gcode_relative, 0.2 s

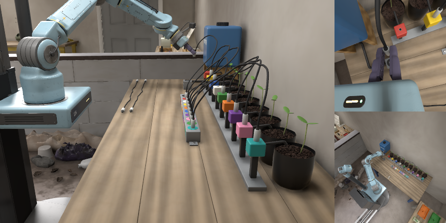R 649 336 186, 74 -13 -66, -17 -99 1, 11. Base. Camera 529 -1087 359, 0 95 -31, 100 0 -1

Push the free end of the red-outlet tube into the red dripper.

G91 G1 X6.9 Y-25.0 Z-12.2 A-1.2 B-6.8 C4.8 S0.2
